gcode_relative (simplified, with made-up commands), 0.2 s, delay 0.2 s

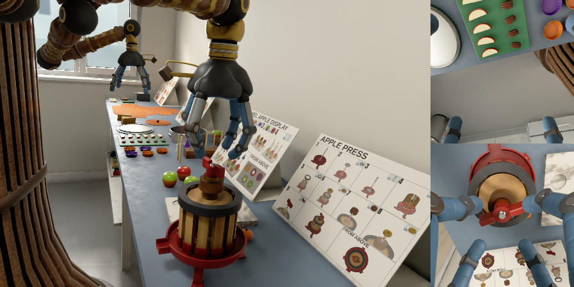R 534 -365 295, 0 0 -100, 67 74 0, 74, tips 0 -47 179, 48 0 179, 1 47 178, -47 0 178. L 216 601 287, 0 0 -100, 71 -71 0, 195, tips 0 110 179, 110 0 179, 0 -110 179, -110 0 179. Base. Camera 451 -978 479, 13 95 -28, 99 -11 9

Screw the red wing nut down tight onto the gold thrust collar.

T1 G91 G1 X-16.0 Y2.2 Z28.9 A0.0 B0.0 C0.0 S74.3
